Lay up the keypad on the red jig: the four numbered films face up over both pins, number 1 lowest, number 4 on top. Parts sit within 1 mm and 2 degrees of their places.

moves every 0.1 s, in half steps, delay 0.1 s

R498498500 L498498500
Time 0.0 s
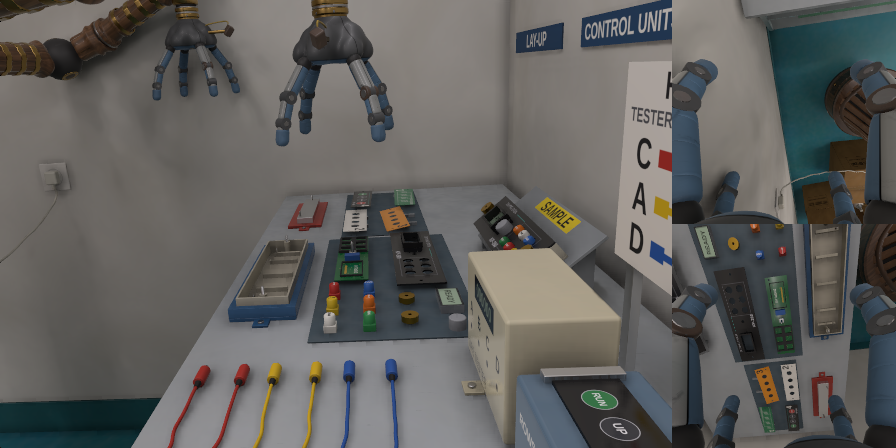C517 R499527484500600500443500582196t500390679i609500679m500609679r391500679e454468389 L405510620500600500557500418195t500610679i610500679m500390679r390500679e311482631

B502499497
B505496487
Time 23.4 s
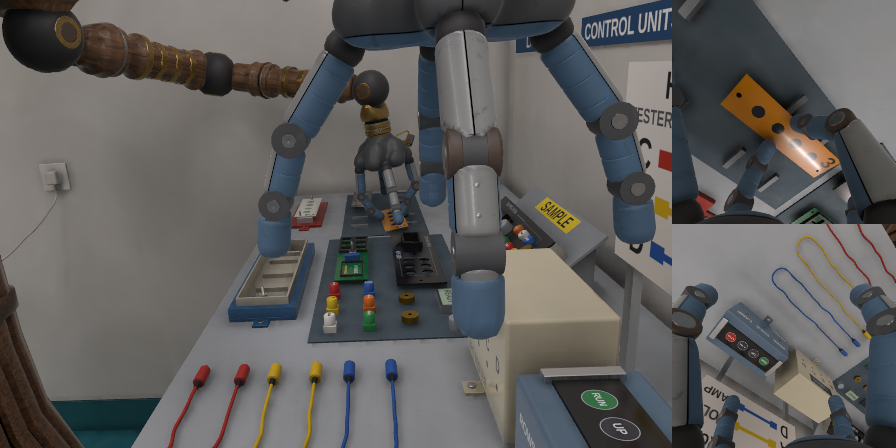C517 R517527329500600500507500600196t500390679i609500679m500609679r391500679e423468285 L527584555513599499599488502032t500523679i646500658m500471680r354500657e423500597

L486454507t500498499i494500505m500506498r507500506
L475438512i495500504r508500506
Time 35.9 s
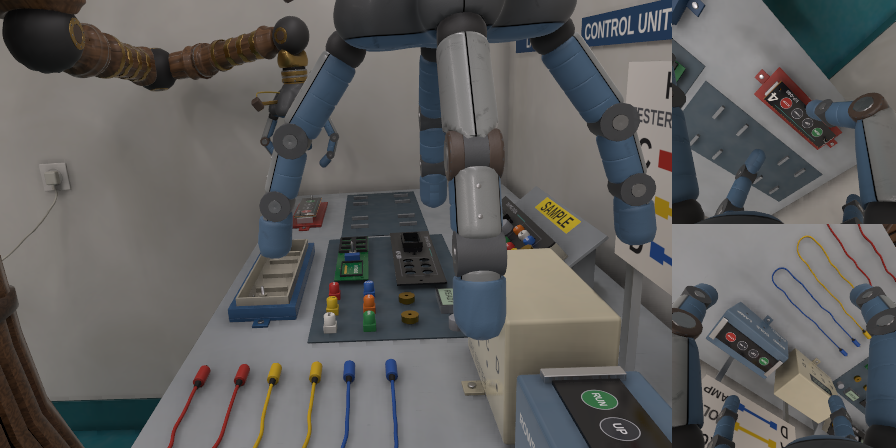C517 R517527329500600500507500600196t500390679i609500679m500609679r391500679e423469285 L476552564500600501400500504079t500550679i646500658m500451679r356500659e383494610

L498492496
hold
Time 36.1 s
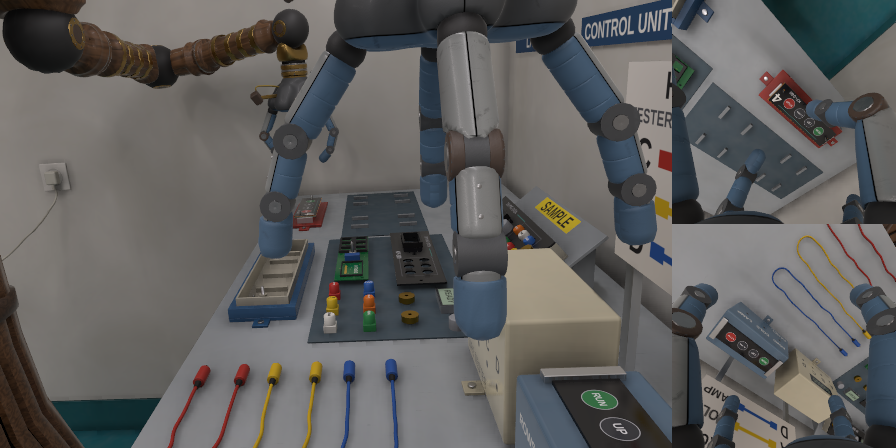C517 R517527329500600500507500600196t500390679i609500679m500609679r391500679e423469285 L476550563500600501400500504079t500550679i646500658m500451679r356500659e384493610

hold
hold
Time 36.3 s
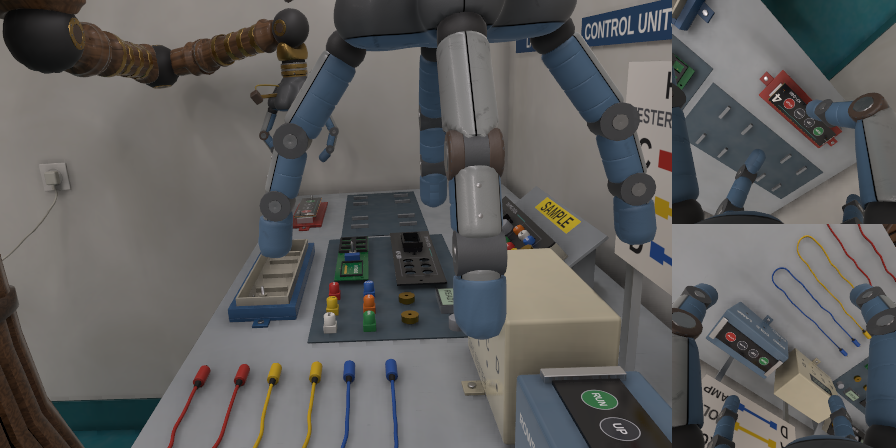C517 R517527329500600500507500600196t500390679i609500679m500609679r391500679e423469285 L476550563500600500400500504079t500550679i646500658m500451679r356500659e384493610

hold
hold
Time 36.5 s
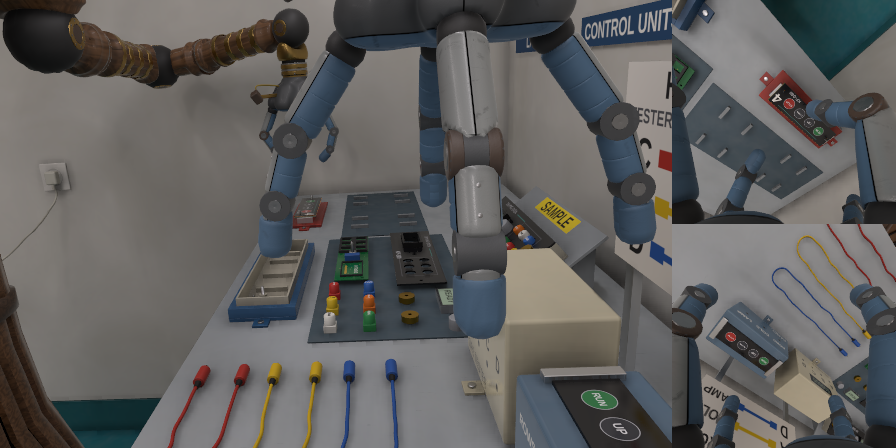C517 R517527329500600500507500600196t500390679i609500679m500609679r391500679e423469285 L476550563500600500400500504079t500550679i646500658m500451679r356500659e384493610

hold
hold
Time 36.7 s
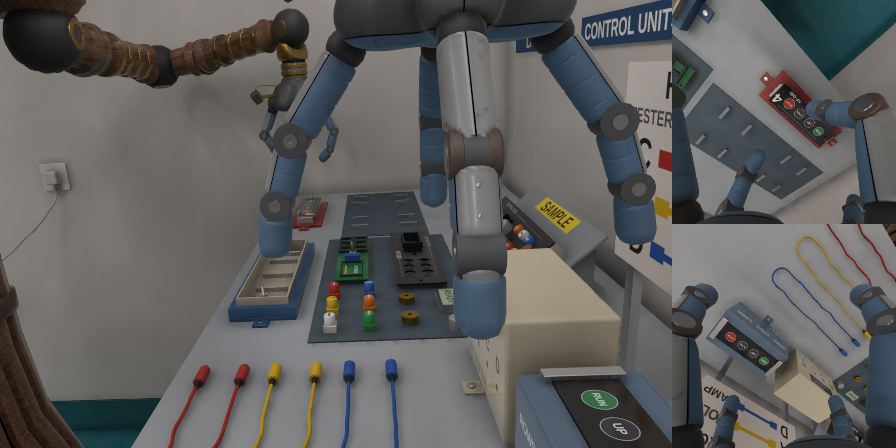C517 R517527329500600500507500600196t500390679i609500679m500609679r391500679e423469285 L476550563500600500400500504079t500550679i646500658m500451679r356500659e384493610

hold
hold
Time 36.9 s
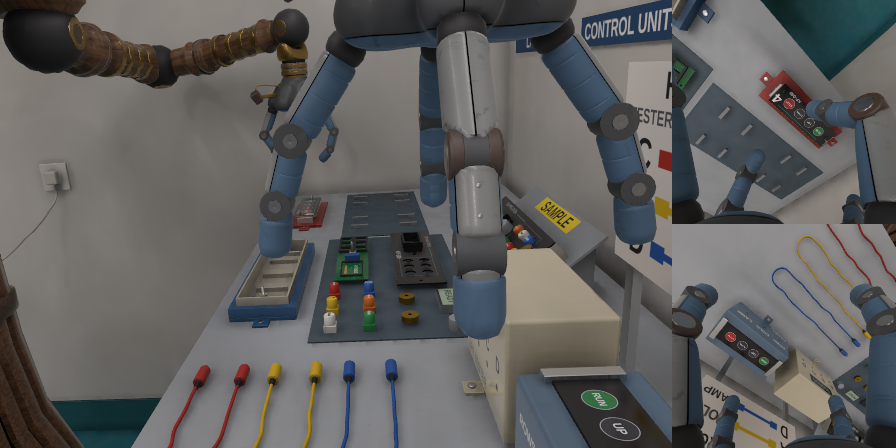C517 R517527329500600500507500600196t500390679i609500679m500609679r391500679e423469285 L476550563500600500400500504079t500550679i646500658m500451679r356500659e384493610

done
